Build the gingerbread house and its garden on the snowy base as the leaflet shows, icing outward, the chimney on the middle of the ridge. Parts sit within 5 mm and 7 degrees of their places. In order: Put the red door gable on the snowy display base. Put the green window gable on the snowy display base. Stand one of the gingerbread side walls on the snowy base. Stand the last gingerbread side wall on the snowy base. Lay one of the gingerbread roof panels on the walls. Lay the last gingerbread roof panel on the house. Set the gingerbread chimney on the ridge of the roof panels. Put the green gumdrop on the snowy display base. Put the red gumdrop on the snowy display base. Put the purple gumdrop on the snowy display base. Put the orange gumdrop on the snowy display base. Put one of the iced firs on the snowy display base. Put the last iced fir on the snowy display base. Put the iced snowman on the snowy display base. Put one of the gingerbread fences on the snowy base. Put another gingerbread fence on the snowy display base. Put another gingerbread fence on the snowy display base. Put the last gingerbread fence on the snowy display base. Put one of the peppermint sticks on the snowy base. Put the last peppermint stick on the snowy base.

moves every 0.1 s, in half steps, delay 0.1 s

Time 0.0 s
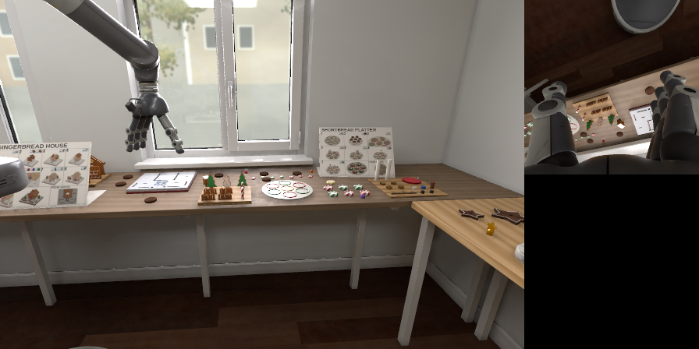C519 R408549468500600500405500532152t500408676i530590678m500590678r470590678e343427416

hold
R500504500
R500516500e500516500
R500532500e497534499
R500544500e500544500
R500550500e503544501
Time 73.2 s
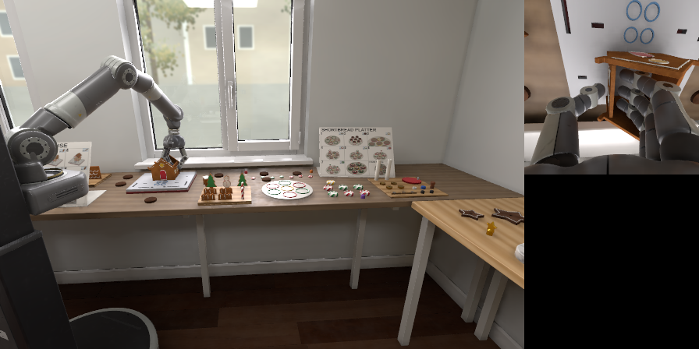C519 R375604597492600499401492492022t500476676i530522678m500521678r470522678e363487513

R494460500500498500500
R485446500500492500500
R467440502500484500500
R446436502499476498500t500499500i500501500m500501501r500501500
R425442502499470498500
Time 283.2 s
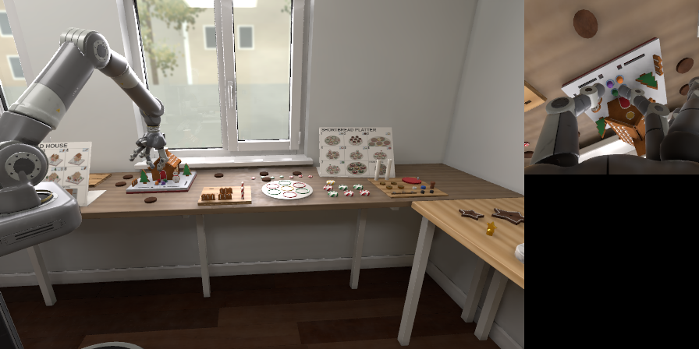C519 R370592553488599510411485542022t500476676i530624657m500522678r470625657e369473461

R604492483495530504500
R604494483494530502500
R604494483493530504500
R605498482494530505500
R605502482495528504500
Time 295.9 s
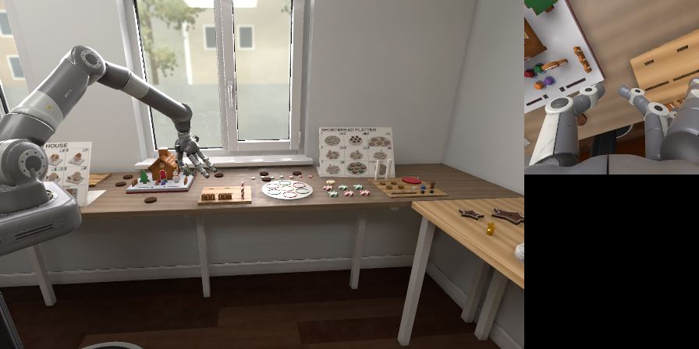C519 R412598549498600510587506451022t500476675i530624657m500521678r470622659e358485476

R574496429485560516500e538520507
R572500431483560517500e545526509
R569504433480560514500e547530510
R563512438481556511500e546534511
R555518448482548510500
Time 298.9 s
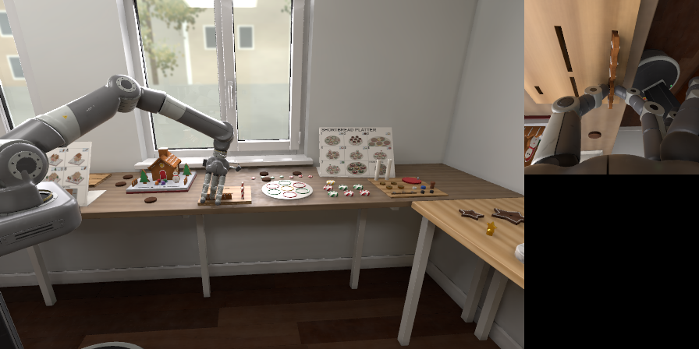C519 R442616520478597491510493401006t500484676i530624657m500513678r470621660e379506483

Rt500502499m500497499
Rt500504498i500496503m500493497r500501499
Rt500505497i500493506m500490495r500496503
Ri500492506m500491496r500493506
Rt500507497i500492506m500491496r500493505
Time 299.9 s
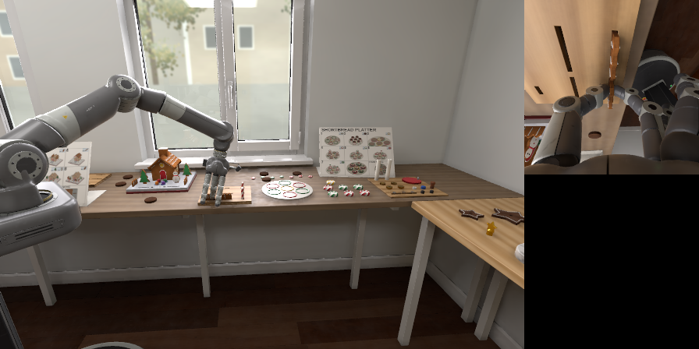C519 R442616520478597491510493401002t500486676i530606670m500511678r470607671e379506483

R500488500i500492504r500499500
R498472501i500491504
R494454502r500497501
R483440504502500499500r500495503
R465430511506500498500r500494503
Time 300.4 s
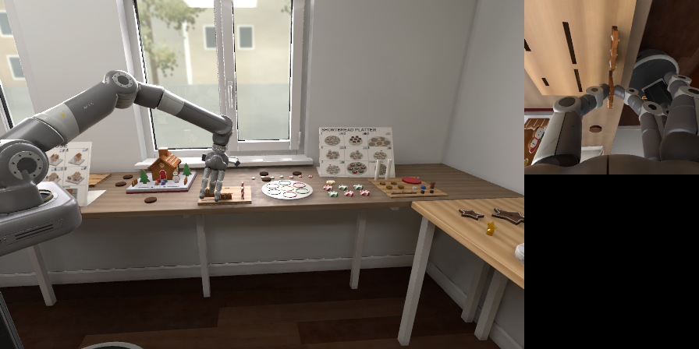C519 R440606521479597492510494401002t500486676i530595676m500511678r470604672e376500481

R445432518509500498500
R429440524509500498500
R417452529506498498500r500496502
R408464531506498498500
R407474532507500499500
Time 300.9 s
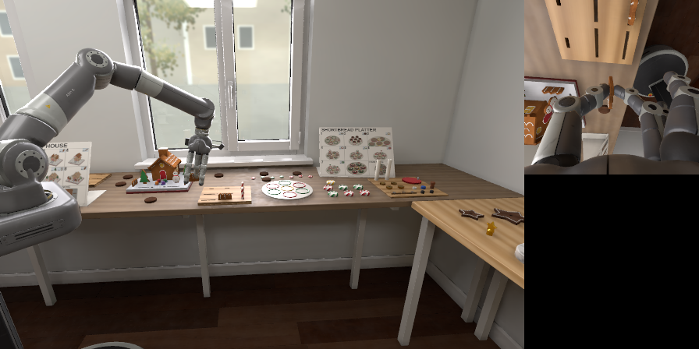C519 R422592527481598499511501401002t500486676i530595676m500511678r470598675e363487476

R407480532509500498500e433470483
R407486532509498498500e433476483
R402492533507498499500
R404496535507500499500
R404502535507500499500
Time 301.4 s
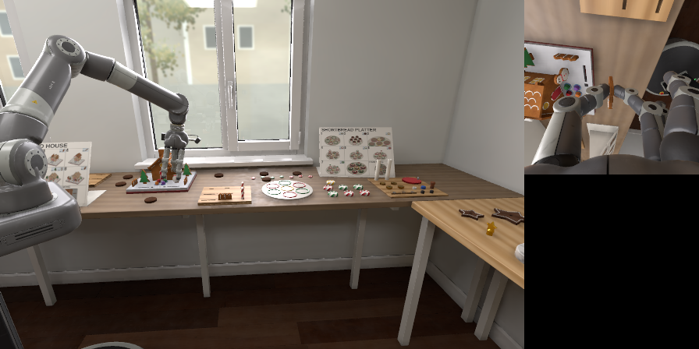C519 R396588536483598507511509401002t500486676i530595676m500511678r470596676e344478471

R402508533506498498500
R402512533509498498500
R407520532509500498500
R408528531509500498500
R414538531510500497500
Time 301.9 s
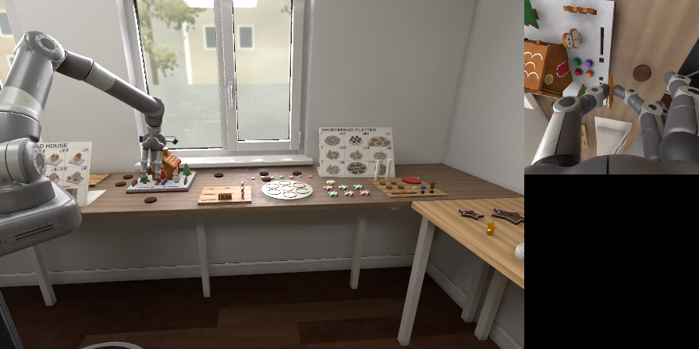C519 R369592545485598514512516402002t500486676i530595676m500511678r470596676e329476466

R423550526510500497500
R437556519509498498500
R456558513507498499500
R477548509
R491532502503500500500
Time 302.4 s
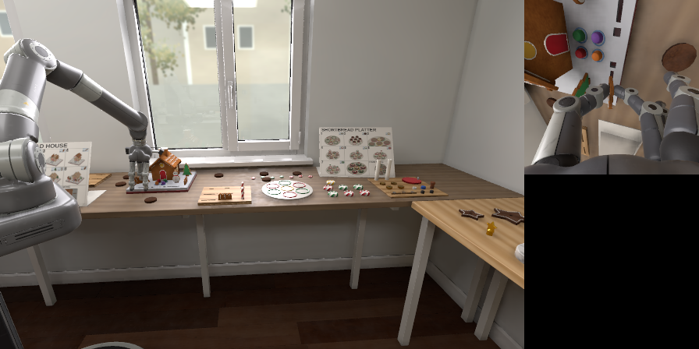C519 R351606552487597521513523404002t500486676i530595676m500511678r470596676e319480468

R500514500
R502504499
hold
R500500500
hold
R501500502500502500500
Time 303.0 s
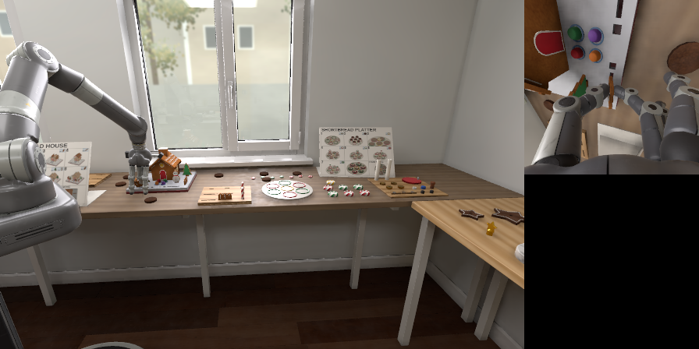C519 R351609552487597522513524404002t500486676i530595676m500511678r470596676e319482470

R505502503497502500500
R508504506496502501500
R507506505
R503506500498500501500
R499504498
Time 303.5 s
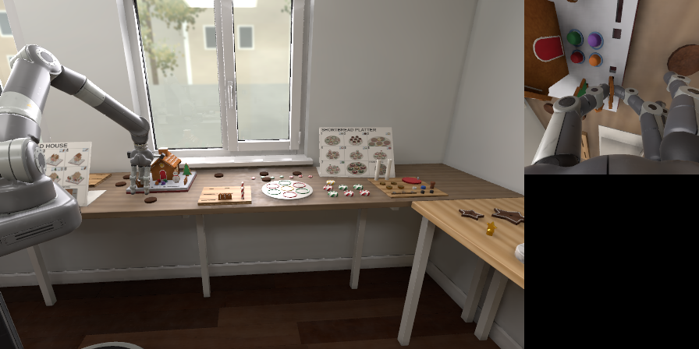C519 R352610553486597520512521403002t500486676i530595676m500511678r470596676e320484472

R499504498
R497504500494500500500
R495502504492502499500
R494502505490502498500
R494500502490500501500
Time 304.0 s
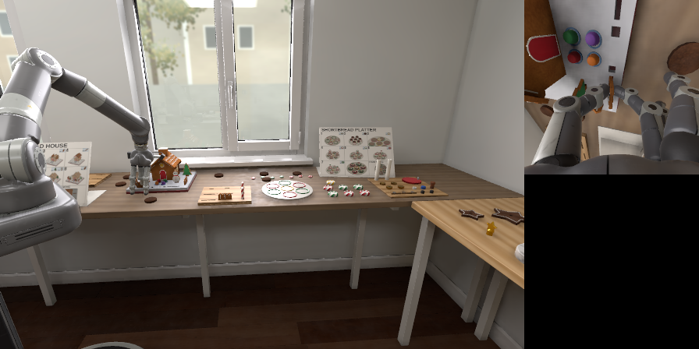C519 R351611553487598515511516402002t500486676i530595676m500511678r470596676e318487473

R498502501492500506500
R503504503495500510500
R504506505491500508500
R504504505484502506500
R505506506481502506500
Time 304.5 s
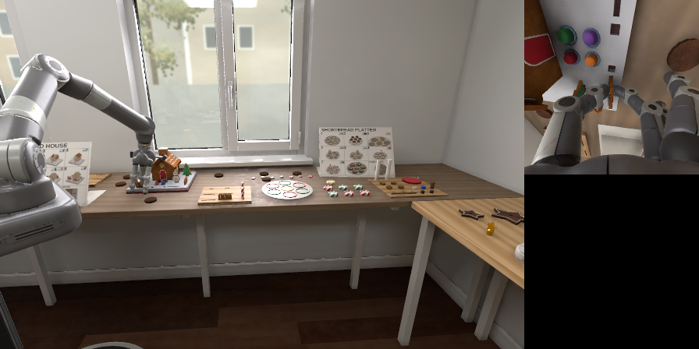C519 R351612554482598507510509401002t500486676i530595676m500511678r470596676e321490477

R505508509480500507500
R504508507480500507500
R501508507481500506500
R501506504
R501504502
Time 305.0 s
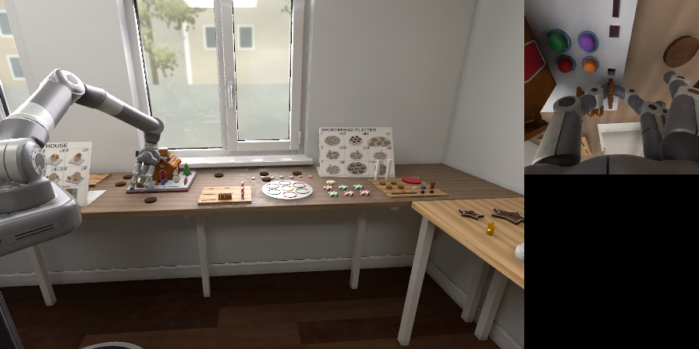C519 R352614555477597489509491401002t500486676i530595676m500511678r470596676e327501485

hold
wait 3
Rt500504499m500494498r500499500
Rt500501499m500498499r500499500
Rt500499500m500501500r500501500
Rt500498500m500502500r500501500
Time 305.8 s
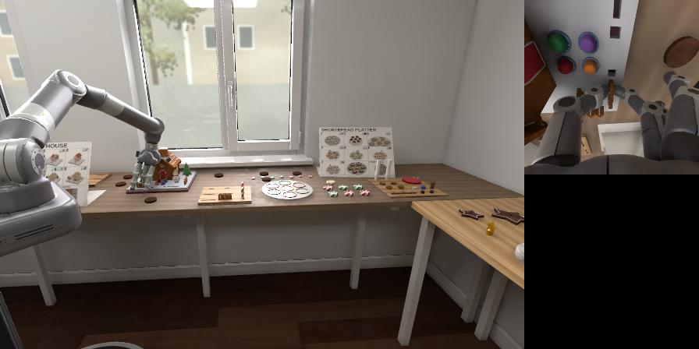C519 R352614556477597489510491401004t500485676i530595676m500513678r470595676e327502485

Rt500497500m500503500
Rt500495500i500502499m500504500r500502499
Rt500491500i500514493m500506500r500515492
Rt500491500i500517491r500517490
Rt500492500i500520488r500514491
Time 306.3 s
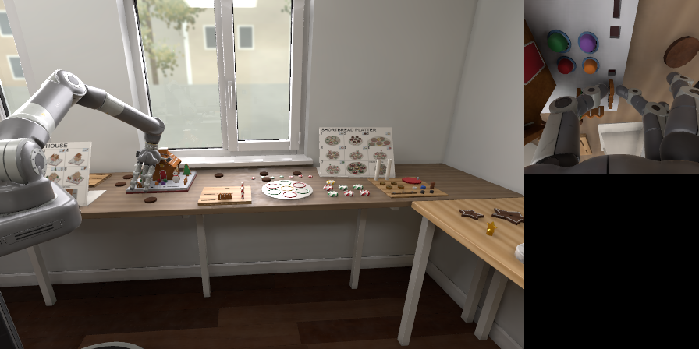C519 R352614555477597489510491401017t500479675i530606670m500519678r470608670e327502485

Ri500516489r500510493
Rt500496501i500511491m500501500r500511491
Ri500506495r500509492
Ri500504497r500506494
Rt500498501r500504497
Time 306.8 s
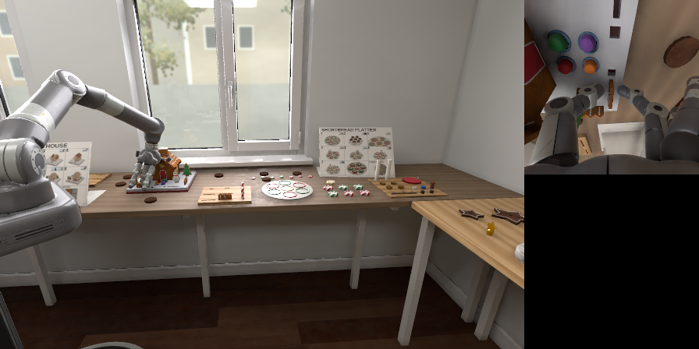C519 R352614555477597489510491401022t500475675i530624658m500520678r470622659e327502485

Rt500499501
R500500500i500501499
R500492500t500500501
R502480499
R512462495500500497500t500502500
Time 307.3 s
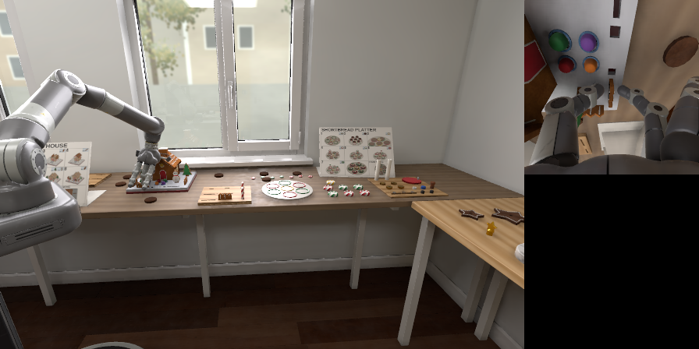C519 R352613556477597489510491401023t500475676i530623658m500520678r470625657e327501485

R523448491500500494500m500501500
R544444484499500490500
R563448475501500486500
R576454472501500486500
R583460468500500484500
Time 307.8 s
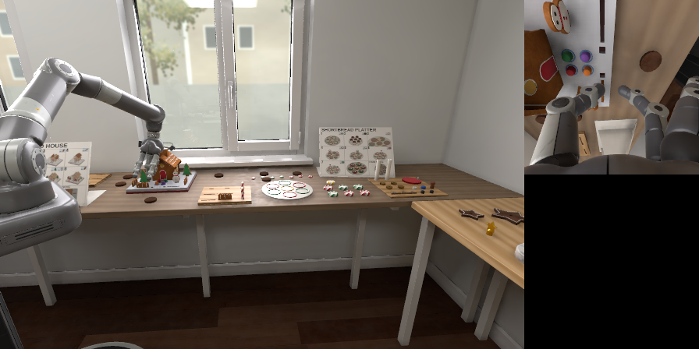C519 R366598550487599491509492401022t500476676i530623658m500521678r470625657e328491479

R589472466500500484500e504482489
R592478466501500483500
R592482466501500483500
R592486466500500484500
R594492465501500486500
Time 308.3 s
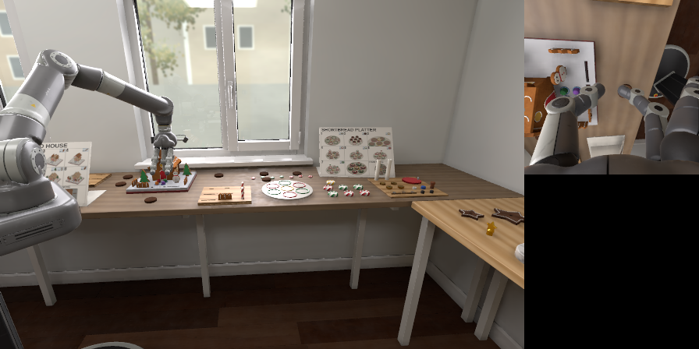C519 R389592542500600492508492401022t500476676i530623658m500521678r470625657e330487477

R594496465501500486500
R594498465501500486500
R592502466500500484500
R592506466501498483500
R592510466503498485500
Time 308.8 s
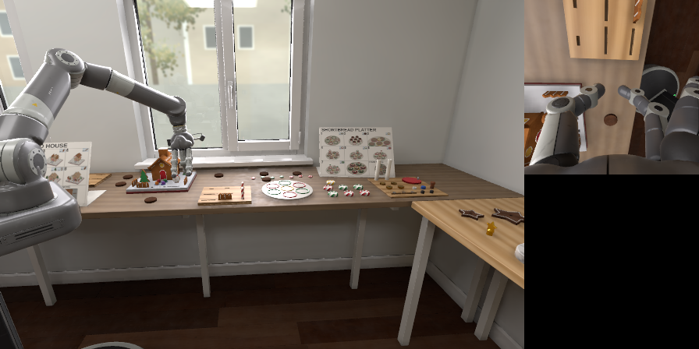C519 R418592532515599493507492401022t500476676i530623658m500521678r470625657e338486477

R594516465503500485500
R591524468501500483500
R585530470503500482500
R578538471503500482500
R561546477503500485500
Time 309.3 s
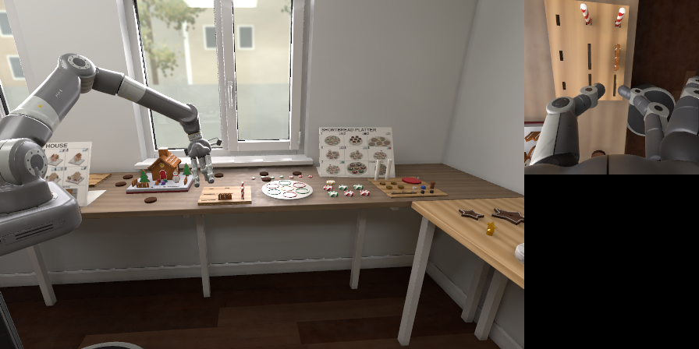C519 R443599523529595495506493400022t500476676i530623658m500521678r470625657e346491481

R541550486501500489500
R520540493502500493500
R507526496
R500510497
R497504500
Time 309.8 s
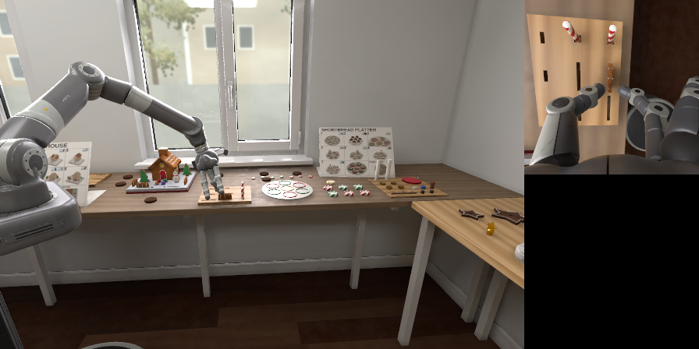C519 R449608520534594496506494400022t500476676i530623658m500521678r470625657e349496484

hold
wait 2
Rt500502500m500499500
R501506502
R501514502
R501524502
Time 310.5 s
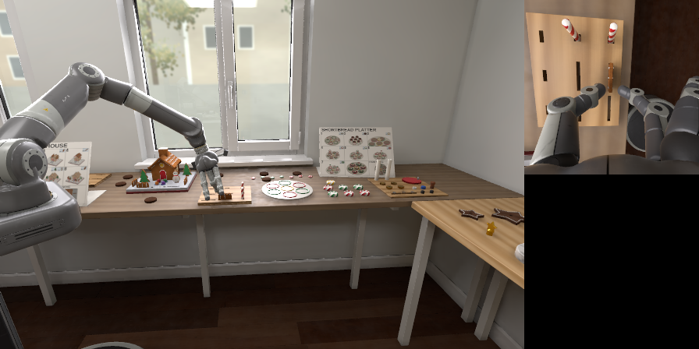C519 R449610521534594496506494400020t500478676i530623658m500521678r470625657e349497484

R502528499
R502524499
R502518499
hold
R500502500
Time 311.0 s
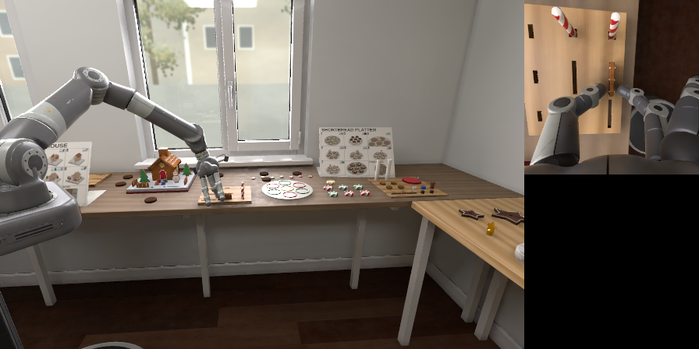C519 R450616521534594496506494400019t500478676i530623658m500521678r470625657e350500486

hold
Rt500506500m500495500
hold
Rt500506500m500494500
Rt500506500m500494500
Rt500506500m500494500
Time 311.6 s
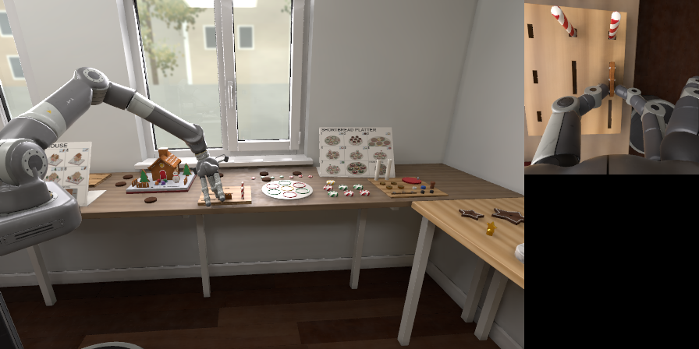C519 R450616521534594496506494400008t500484676i530623658m500515678r470625657e350500486

Rt500506500m500494500
Rt500503499i500501499m500496498
Rt500505497i500498502m500491495r500496503
Ri500493506m500490495r500493506
Rt500507497i500491507m500489496r500493506
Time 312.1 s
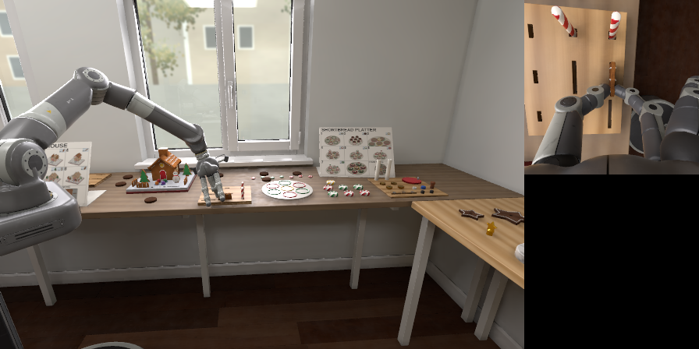C519 R450616521534594496506494400002t500487676i530620661m500512678r470621660e350500486

Ri500491507r500492506
R500496500i500493505r500492506
R500488500i500493505r500492506
R497472503r500492505
R493452504i500496503r500492505
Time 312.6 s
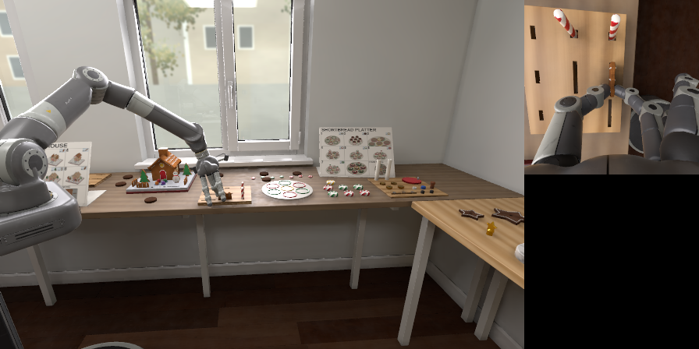C519 R449613521534594496506494400002t500487676i530608670m500512678r470609669e349498485

R479438510503502500500
R460430518505502503500i500500499r500493504
R442432528507500505500
R430440535510500505500
R419452540510502505500
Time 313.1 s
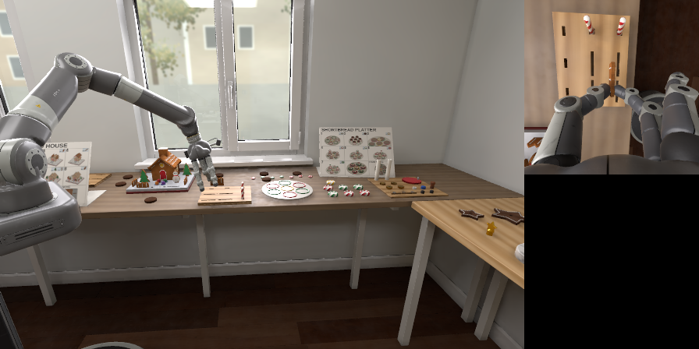C519 R437595527532595502505500400002t500487676i530602674m500512678r470600674e339487478

R413460543510502505500
R410474545510500505500r500498501
R410484545510500505500
R407496545508502506500
R406506543510502505500
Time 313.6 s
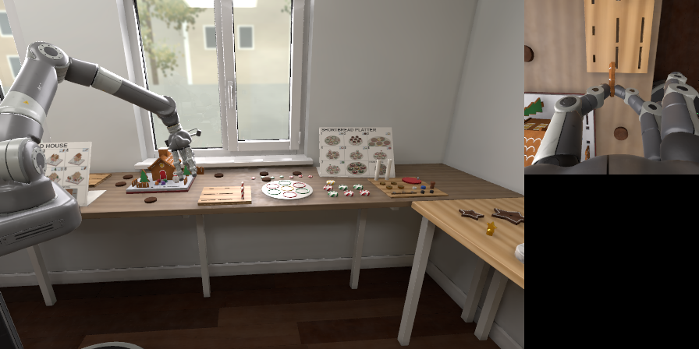C519 R414588538528595510504509400002t500487676i530602674m500512678r470598675e328482472

R407518542510500505500
R410530542511500507500
R415542538511500507500
R422552535512500505500
R434556530511500504500
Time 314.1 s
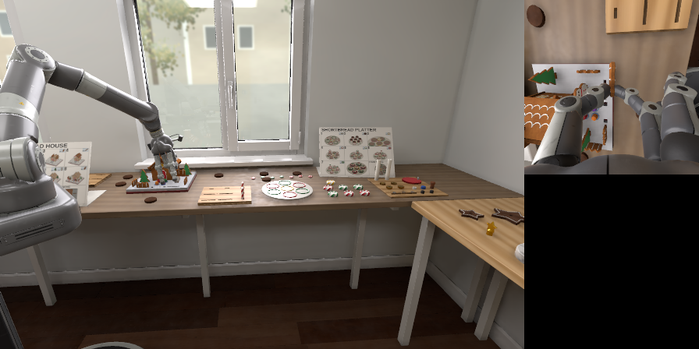C519 R387598551523595520502520402002t500487676i530602674m500512678r470598675e315485471

R453556522508500504500
R472546511505500503500
R488530505
R498516501
hold
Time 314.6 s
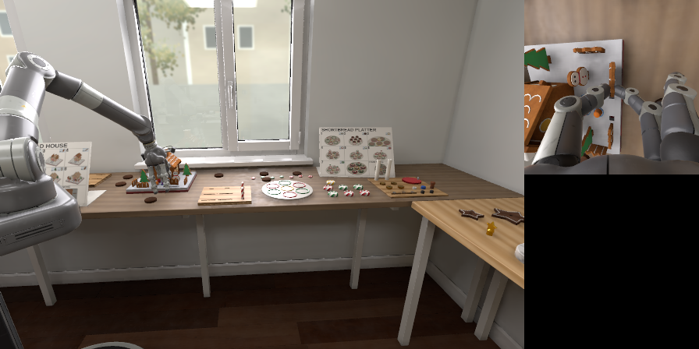C519 R379609554521595524502524403002t500487676i530602674m500512678r470598675e313489473

hold
hold
hold
R497502500
R494504502497498497500
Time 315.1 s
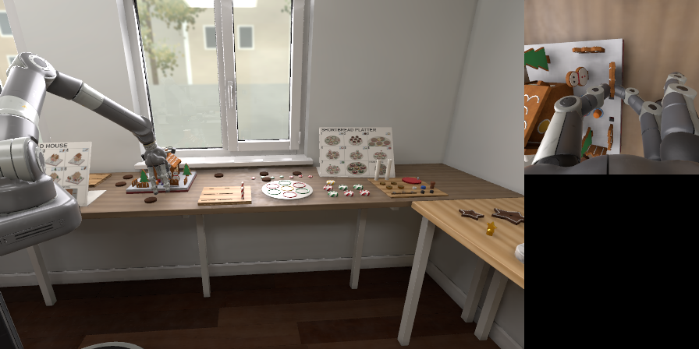C519 R379609554521595524502524403002t500487676i530602674m500512678r470598675e313489473

R494504502
R497506503499500498500
R500506500
R502506499
R503504500497500500500
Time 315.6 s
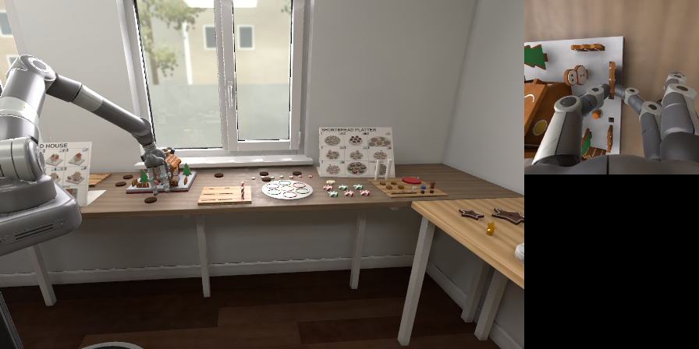C519 R378610555522595523503523403002t500487676i530602674m500512678r470598675e311491474

R504502502492498499500
R504502505489498499500
R507502505490500501500
R505502503492500496500
R500502503495500491500
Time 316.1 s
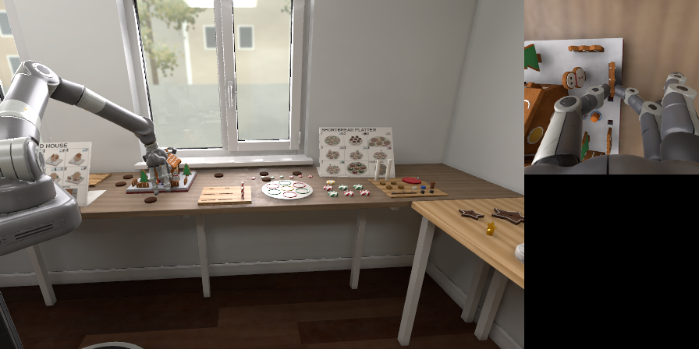C519 R380611556524596515504514401002t500487676i530602674m500512678r470598675e311496477

R494506502495498491500
R494506502489498491500
R498504504485500492500
R495506507482500491500
R495508507479500491500
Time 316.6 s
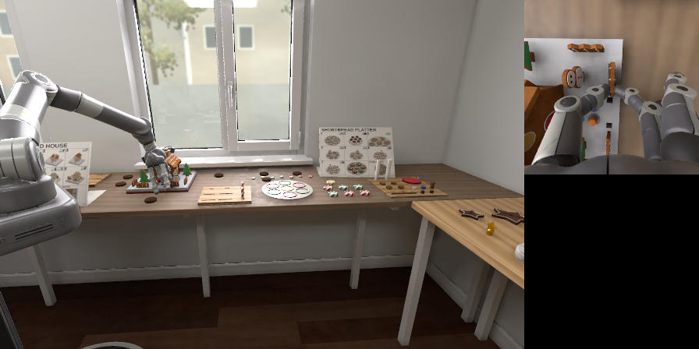C519 R378613556532595504505503400002t500487676i530602674m500512678r470598675e306505480

R496508508479500491500
R498508507486500493500
R500506503
R500502500497500500500
hold
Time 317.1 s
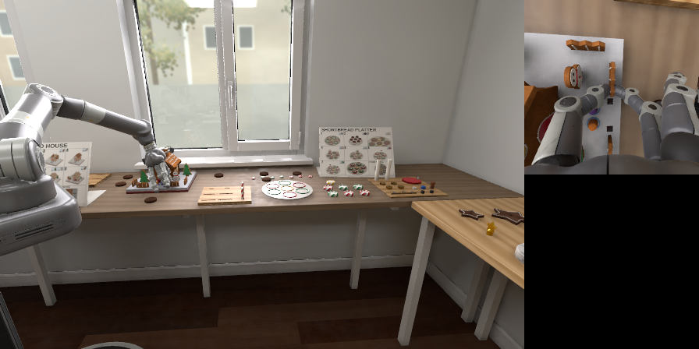C519 R378614557536593494505492400002t500487676i530602674m500512678r470598675e306512483

hold
hold
Rt500505498i500505497m500492497
Rt500502499i500502499m500497499
Rt500499500i500501500m500501500
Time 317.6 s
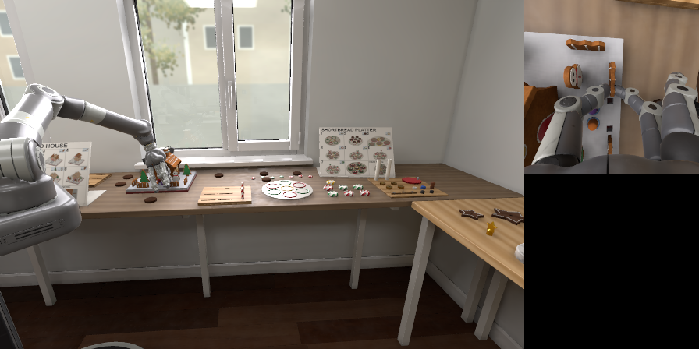C519 R378614558536593494505491401003t500487676i530603674m500513679r470598675e306513483

Rt500498500i500499500m500502500
Rt500497500m500503500
Rt500496500i500497502m500504500
Rt500490500i500510494m500507500r500513492
Rt500490500i500515490m500505500r500516490
